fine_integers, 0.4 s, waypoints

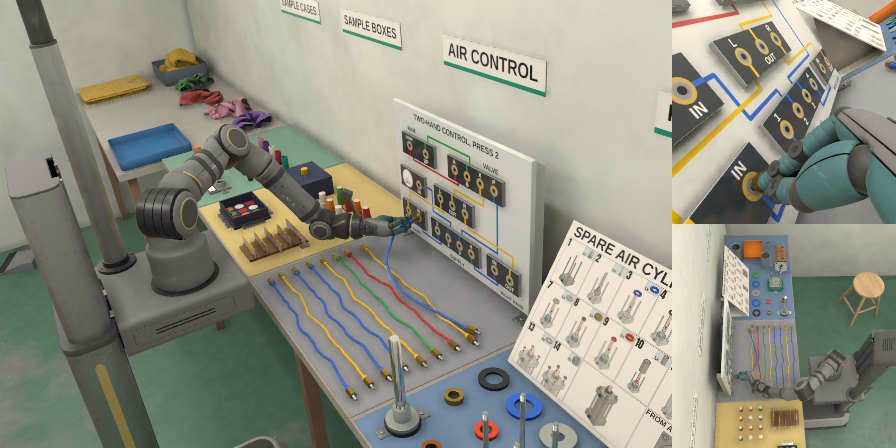R 623 -9 86, 99 -2 -11, -2 -100 0, 0, tips 12 37 104, 19 36 103, 4 36 104. Base. Camera -108 -1256 881, 35 81 -48, 88 -45 -12
62329,-859,8568,23346,-184,20859,0,1165,3726,10375,1880,3630,10347,394,3649,10445,0,0,0

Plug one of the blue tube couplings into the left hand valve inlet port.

63273,-1153,8792,23290,-234,20871,0,1382,4794,9907,1687,3146,10150,425,3337,10265,-12,-4,0
